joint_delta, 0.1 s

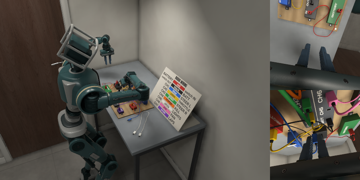R joints 86 9 -98 91 -86 43 -11, 412 167 90, -2 63 -78, -100 -1 2, 13. L joints 87 84 -70 113 102 -104 120, 359 390 205, -1 -10 -99, -100 1 1, 25. Torso joints 396. Base. Camera -169 -1259 1109, 35 74 -57, 90 -43 -1

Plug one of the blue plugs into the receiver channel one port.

R490496492493491492497488 B500500500
